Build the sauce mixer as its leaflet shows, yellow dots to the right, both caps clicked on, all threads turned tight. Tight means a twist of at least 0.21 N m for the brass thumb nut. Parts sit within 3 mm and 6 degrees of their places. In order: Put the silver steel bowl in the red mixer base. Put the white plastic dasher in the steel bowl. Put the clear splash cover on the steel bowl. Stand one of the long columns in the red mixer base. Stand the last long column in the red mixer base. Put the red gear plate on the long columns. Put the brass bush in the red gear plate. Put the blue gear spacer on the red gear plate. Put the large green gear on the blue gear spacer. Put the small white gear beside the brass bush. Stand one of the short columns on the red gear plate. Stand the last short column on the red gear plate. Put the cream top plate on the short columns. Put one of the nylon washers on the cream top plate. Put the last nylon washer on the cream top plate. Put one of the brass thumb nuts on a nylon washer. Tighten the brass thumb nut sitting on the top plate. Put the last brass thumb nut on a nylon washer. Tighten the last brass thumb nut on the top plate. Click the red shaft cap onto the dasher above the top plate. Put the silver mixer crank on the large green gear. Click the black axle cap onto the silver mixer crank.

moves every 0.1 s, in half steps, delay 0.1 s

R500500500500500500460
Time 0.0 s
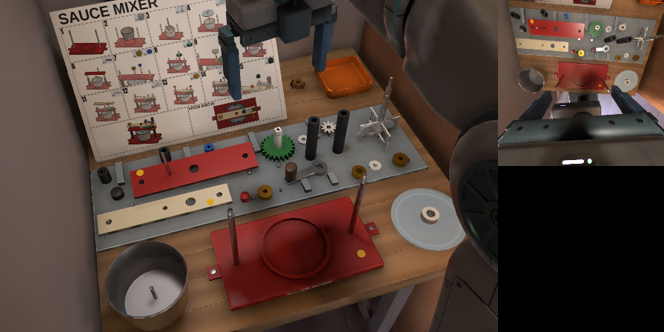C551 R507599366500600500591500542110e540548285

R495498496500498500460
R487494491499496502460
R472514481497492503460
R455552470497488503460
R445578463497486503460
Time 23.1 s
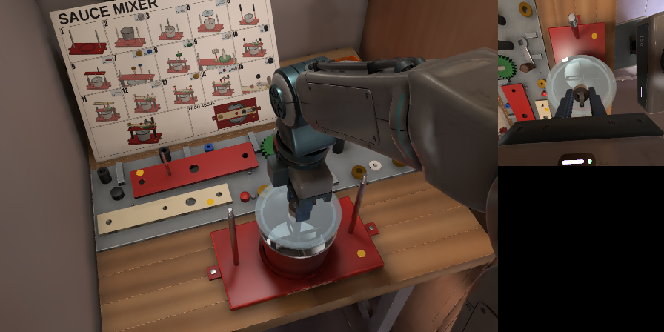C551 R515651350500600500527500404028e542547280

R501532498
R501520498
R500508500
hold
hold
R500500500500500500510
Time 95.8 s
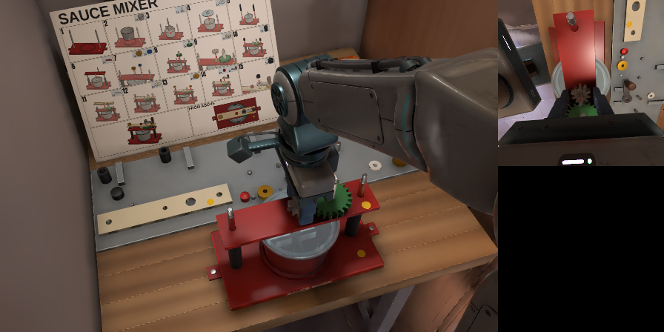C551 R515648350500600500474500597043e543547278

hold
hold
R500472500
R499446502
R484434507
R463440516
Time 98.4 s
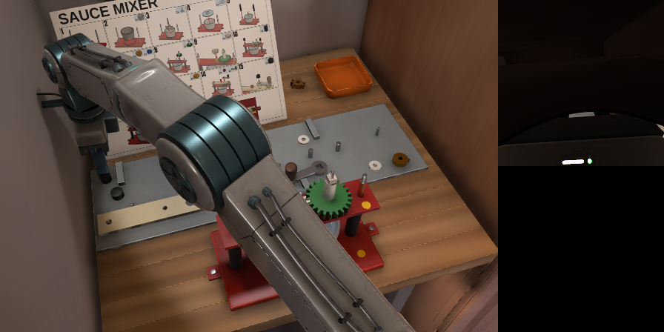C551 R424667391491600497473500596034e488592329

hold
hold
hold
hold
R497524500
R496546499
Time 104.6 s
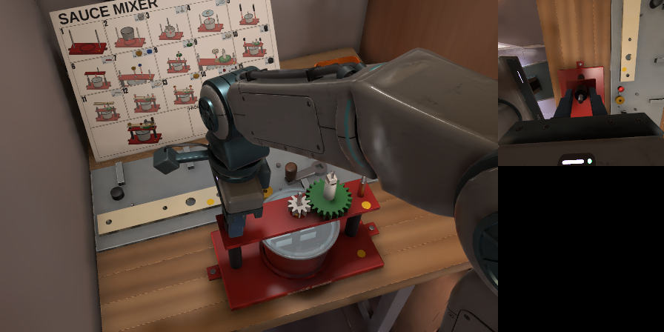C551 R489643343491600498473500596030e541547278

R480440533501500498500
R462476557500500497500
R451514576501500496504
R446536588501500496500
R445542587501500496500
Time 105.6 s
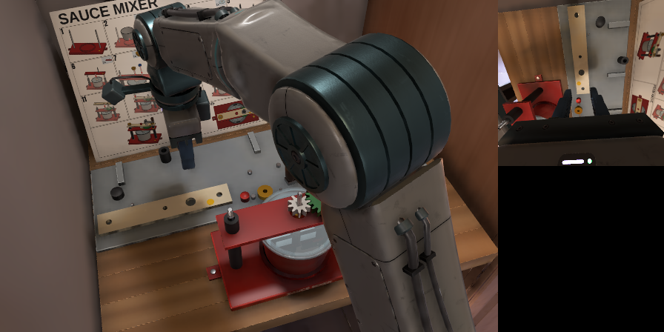C551 R468647378496600499473500596034e515560308

R450554581503500497500
R451556579
R453556573503500497500
R466552555
R479542534
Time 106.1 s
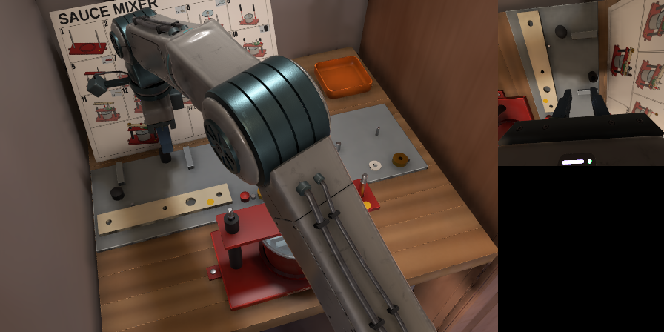C551 R454663400500600500473500596034e499582330

R490522518
hold
hold
hold
R500524500
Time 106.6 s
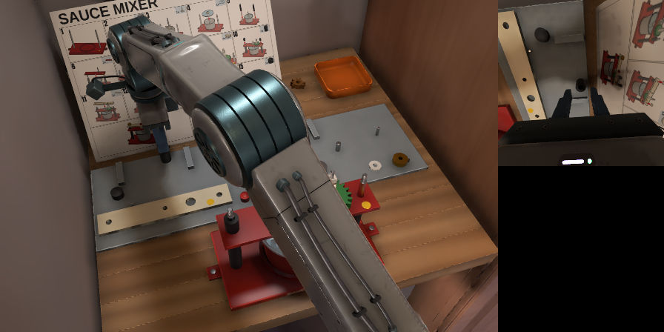C551 R452667404500600500473500596034e497585332

R498546499
R500548497
R501530498
R500514500
hold
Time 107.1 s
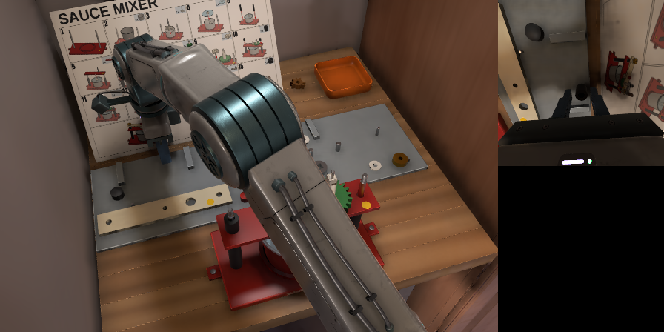C551 R452676404500600500473500596034e496588333

hold
R501500498500500500466
hold
R500500500
hold
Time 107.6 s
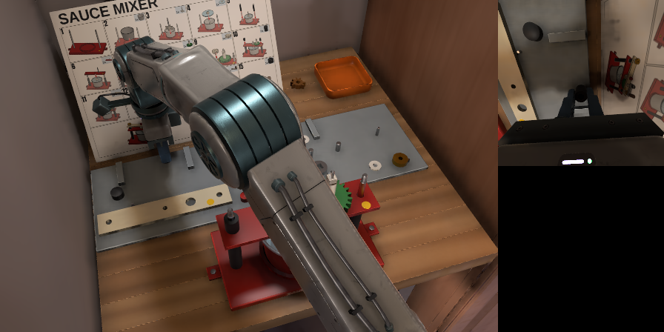C551 R452676404500600500473500596021e496588333

hold
hold
R504478498
R514456493
R541444480
R568448466
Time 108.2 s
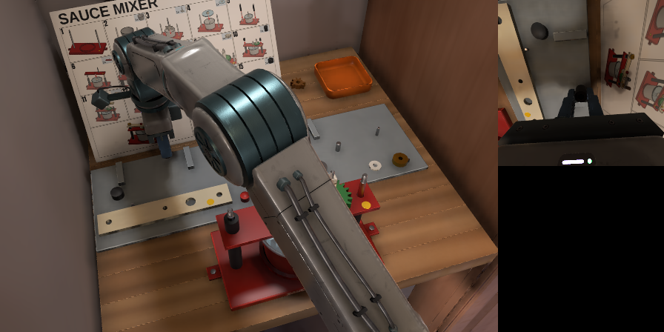C551 R456669402500600501473499596021e500582330

R583450458
R584452456
R583454455
R584454456
R587454456
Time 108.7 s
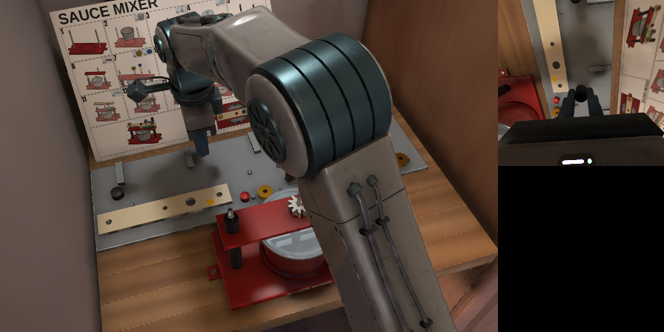C551 R478656390500600501473499596021e515564317

R586456455
R584456456
R584456456
R587458456
R587458456
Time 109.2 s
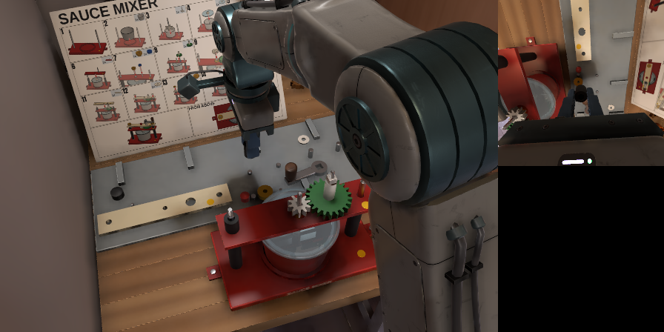C551 R501644377500600501473499596021e530553300

R584458456
R584458456
R586460455
R587460456
R587462456
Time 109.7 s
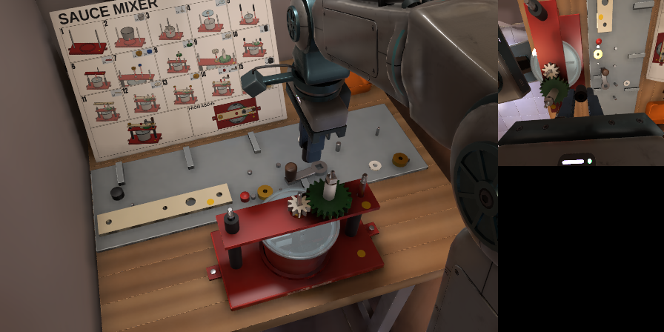C551 R525633365500600501473499596021e542548283

R583466458
R567476465
R545486475
R523496488
hold
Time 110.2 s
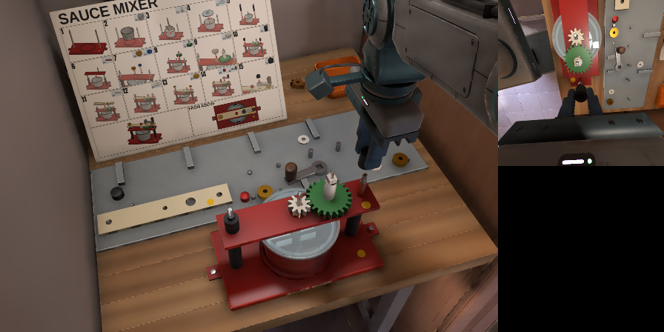C551 R540628357500600500473500596021e548547272

hold
hold
R499518502
R500536503
R502542501
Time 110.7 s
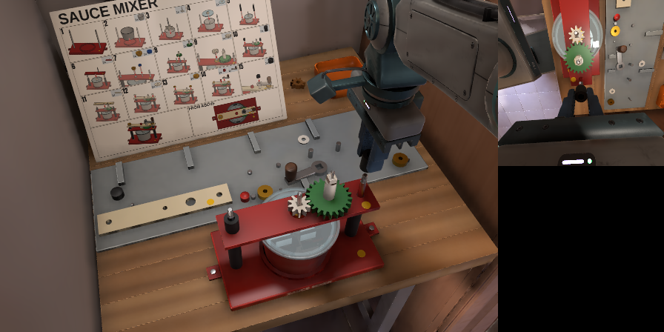C551 R540632357500600500473500596021e547547273

R500536500
R500536500
R500538500
R501540498
R500540500
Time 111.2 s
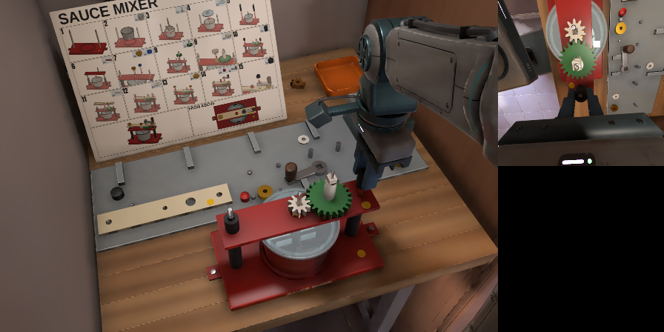C551 R540642357500600500473500596021e546547277

R500530500
R500518500
R501508498
hold
hold
R502502501500500500510
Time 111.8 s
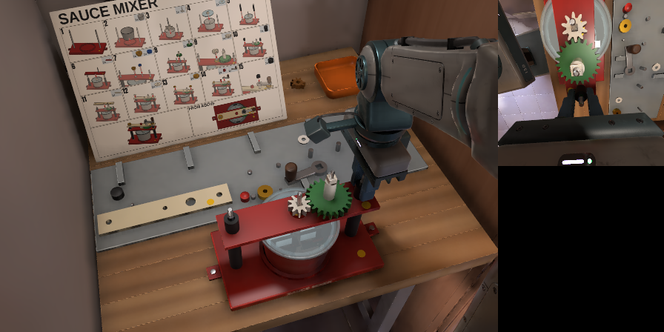C551 R540647357500600500473500596021e545547279

R500502500500500500509
R499500502
hold
hold
hold
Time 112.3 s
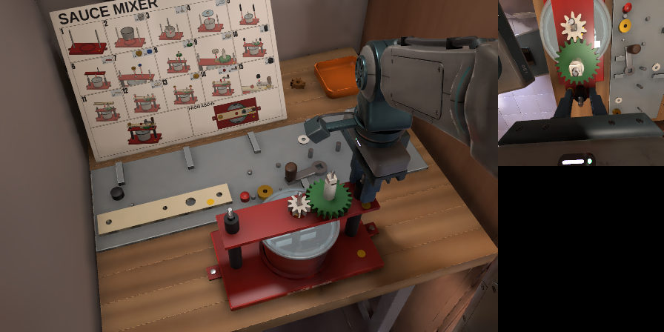C551 R540647357500600500473500596030e545547279

R501474498
R498446499
R489420501
R474412506500500500527
R441430510
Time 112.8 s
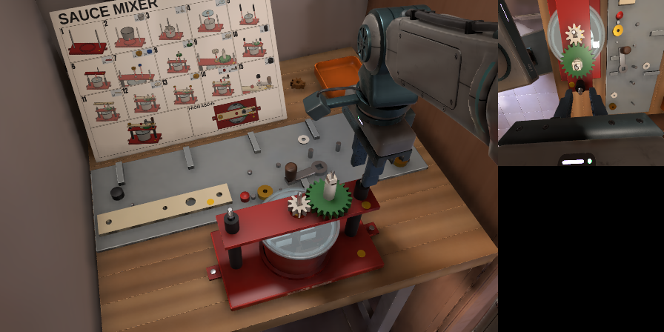C551 R537632357500600501473499596030e547547274

R413458513
R398490518
R395512518
R395526518
R396534517
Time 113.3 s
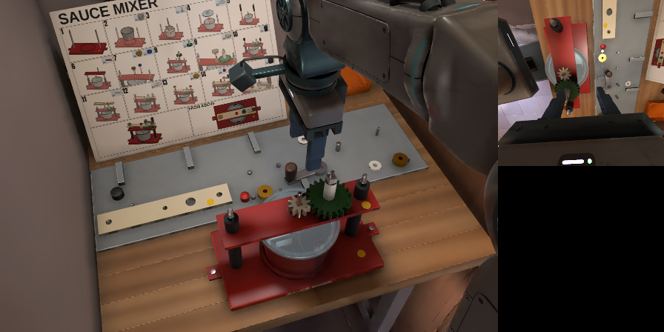C551 R511629362500600500473500596057e541548282

R399542517
R402546516
R405552516
R408554516e441520547
R409558514
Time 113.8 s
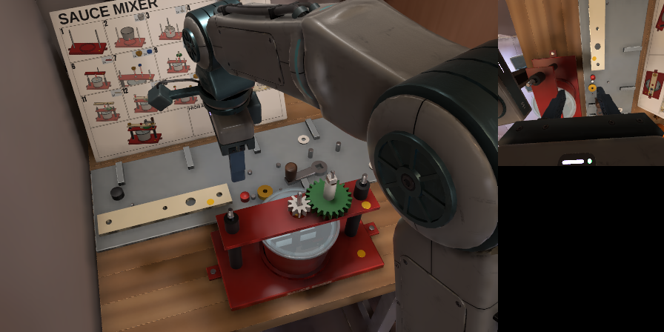C551 R485642367500600500473500596057e527552297

R410562513
R416566515
R419568515
R424574512
R433578511
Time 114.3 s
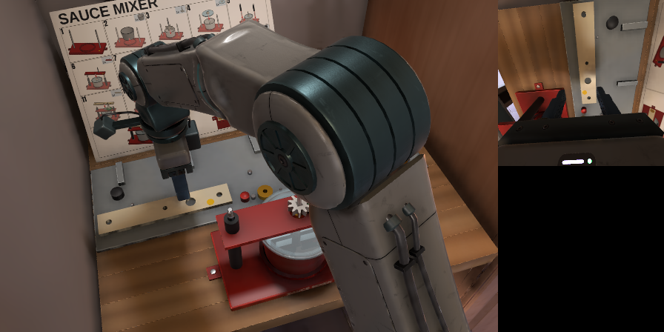C551 R462660371500600500473500596057e511562309

R457568508
R478550505
R493526502
hold
R500500500
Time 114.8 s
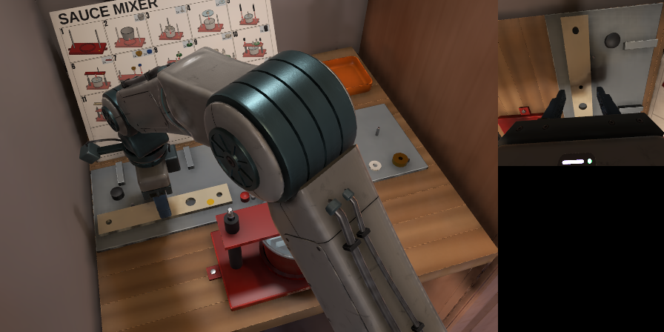C551 R455672372500600500473500596057e504567315

hold
R500502500
R500520500
R501538498
R502538501
R502526501
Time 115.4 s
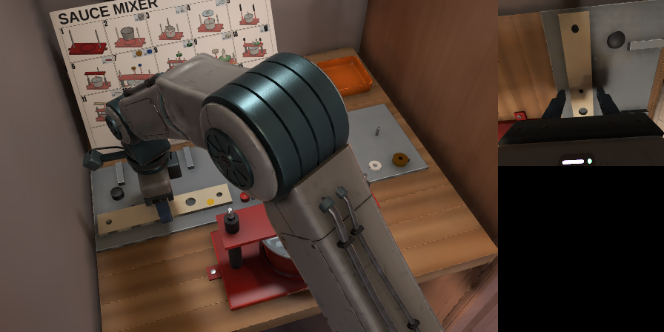C551 R455678372500600500473500596057e502569316

R501512498
R501504498
hold
R500500500500502500460
R500500500500502500460
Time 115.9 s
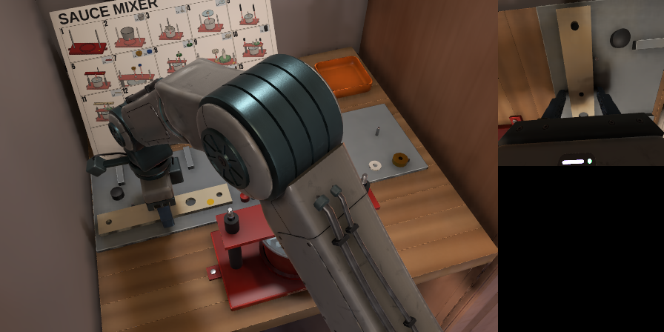C551 R456680372500600500473500596057e502570317

R500500500500500500460
R500500500500498500490
R500500500500500500490
R500500500500500500490
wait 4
R503476500
R507450498
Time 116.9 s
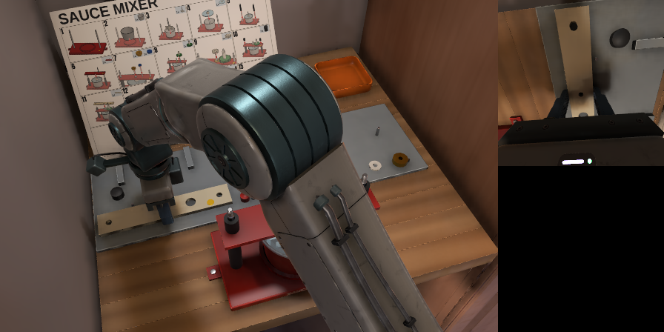C551 R456680372500600500474500596044e502570317

R528428492
R550418482
R563416478
R568420476
R570424476
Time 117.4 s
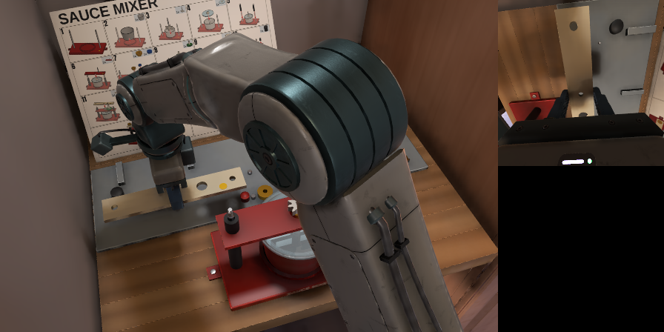C551 R465662368499600501474499596044e513560308

R572424474
R573426473
R573428473
R576430473
R579432472
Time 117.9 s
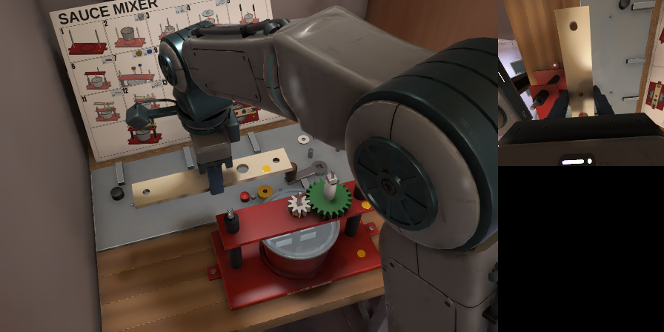C551 R486640361499600501474499596044e532549290

R580434471
R581438472
R586448470
R583460471
R562490477
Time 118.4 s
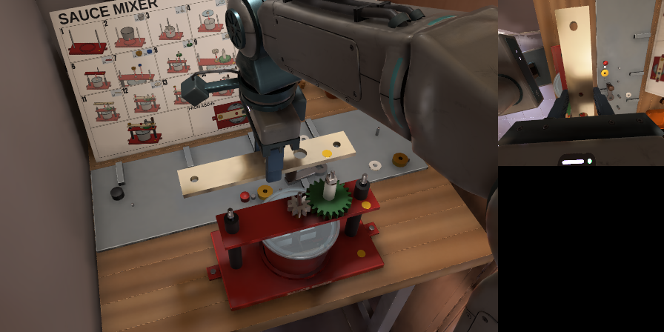C551 R506625353499600501474499596044e544547276

R536516489
R515518497
hold
R501498498
hold
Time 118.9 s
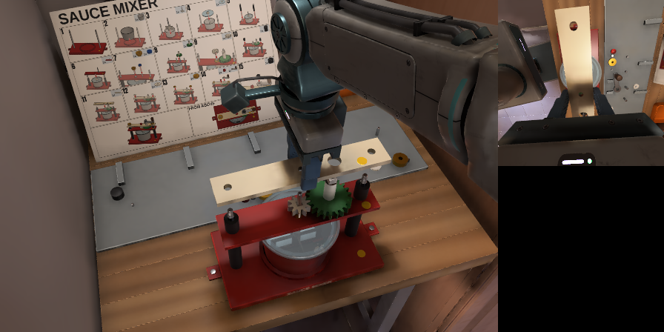C551 R515626350500600500474500596044e547547271

R500502500
R500516500
R500530500
R500534500
R500530500
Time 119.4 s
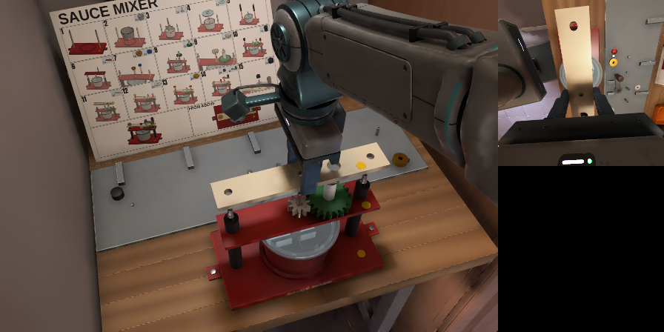C551 R515631350500600500474500596044e547547272

R500522500
R500516500
R501514498
R501514498
R500516500
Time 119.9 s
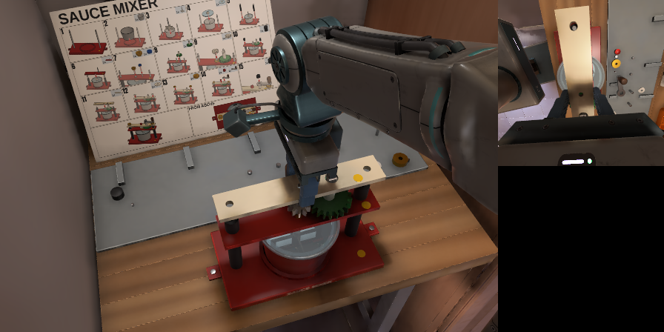C551 R515637350500600500474500596044e546547273

R500518500
R500520500
R500518500
R500514500
R500512500
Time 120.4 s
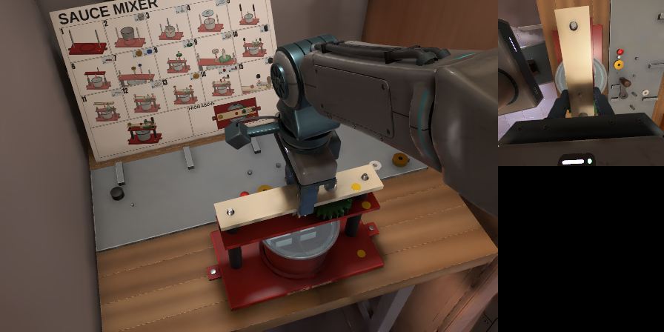C551 R515641350500600500474500596044e545547275

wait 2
R500500500
hold
R500502500500500500510
R500502500500500500508
hold
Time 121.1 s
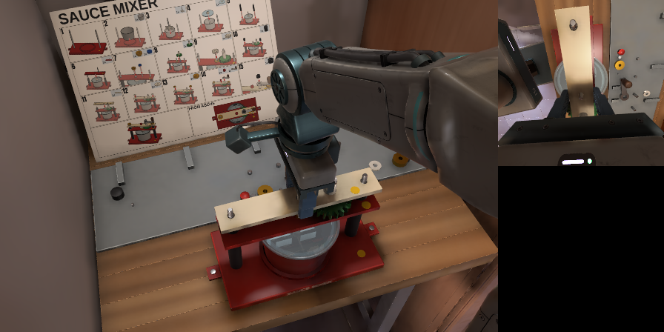C551 R515643350500600500474500596054e544547276

hold
hold
hold
R500476500
R500454506
R505448531
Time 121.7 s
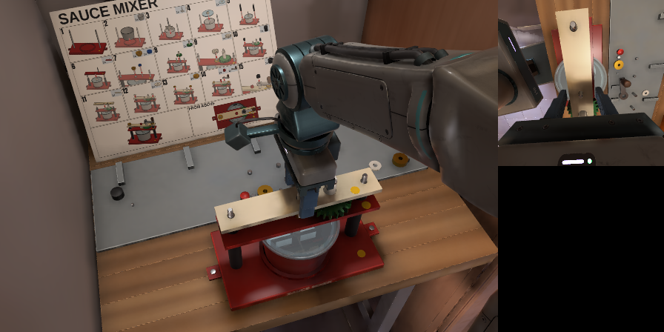C551 R515638350500600500474500596052e545547274

R508458562500500500482
R510488584
R512520591
R512540594
R512548591
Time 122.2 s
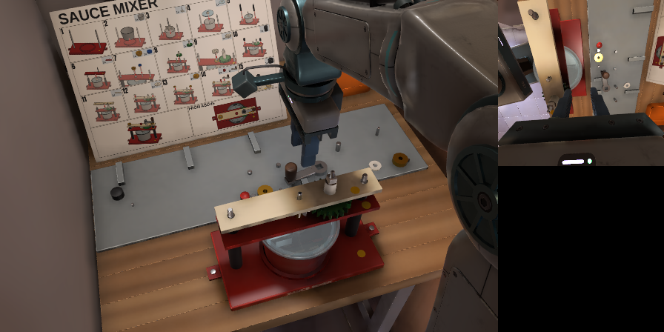C551 R518637371500600500474500596034e537549291

R513554587
R512556584
R512560584e468538583
R511562583
R508564580
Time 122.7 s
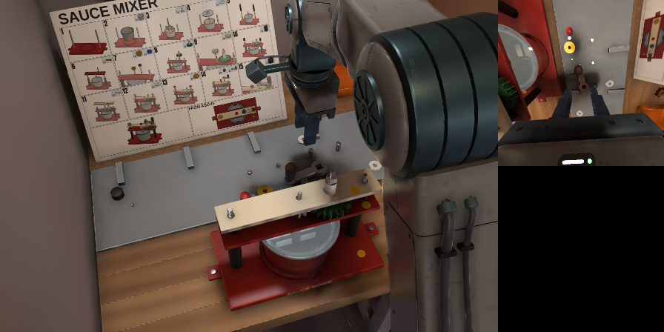C551 R521653394500600500474500596034e529558315

R510566577
R509570573
R508568567
R507558551
R504542529
